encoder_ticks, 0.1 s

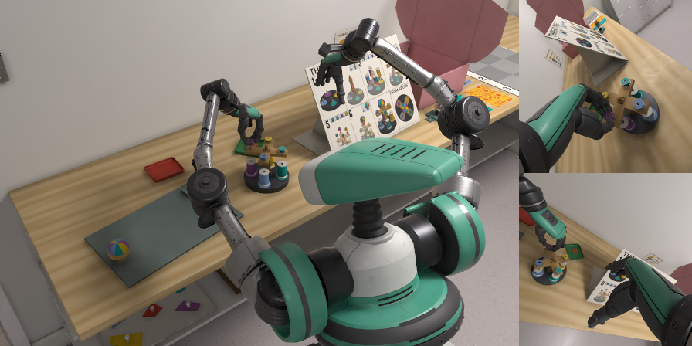R joints 152 40 -83 85 -89 99 -136, 573 -168 323, 0 0 -100, 100 0 0, 96, tips 15 -12 123, 21 106 124, 4 106 125, -13 107 122, -28 104 102. L joints 125 14 -80 43 116 -82 -44, 690 27 148, 0 0 -100, -23 97 0, 14, tips 15 -32 124, 24 -61 125, 6 -60 125, -10 -43 56, -22 -42 51. Torso joints 78. Base. Camera -442 521 960, 72 -33 -61, -42 -91 -1
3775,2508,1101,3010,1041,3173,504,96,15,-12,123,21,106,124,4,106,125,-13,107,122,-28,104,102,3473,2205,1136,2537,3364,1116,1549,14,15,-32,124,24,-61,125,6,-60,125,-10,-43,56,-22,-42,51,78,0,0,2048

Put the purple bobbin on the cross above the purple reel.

3775,2508,1101,3009,1041,3173,504,96,15,-12,123,21,106,124,4,106,125,-13,107,122,-28,104,102,3472,2207,1136,2539,3364,1118,1549,0,16,-40,122,23,-55,124,6,-56,124,-11,-43,56,-22,-42,51,78,0,0,2048
